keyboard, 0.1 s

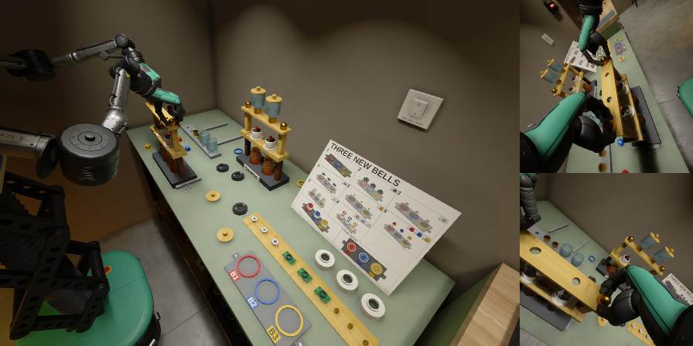R -301 393 775, 0 100 1, 75 -1 66, 18, tips 15 29 124, 24 61 125, 6 63 125, -10 41 57, -22 41 51. L -440 392 958, 1 100 1, -81 0 58, 19, tips 16 -29 124, 24 -63 125, 6 -63 125, -10 -42 56, -22 -42 51. Base. Camera 1443, 3 62 78, 100 -4 0

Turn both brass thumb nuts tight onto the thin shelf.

R> e4 x15 little 0 1 -1 L> e3 x15
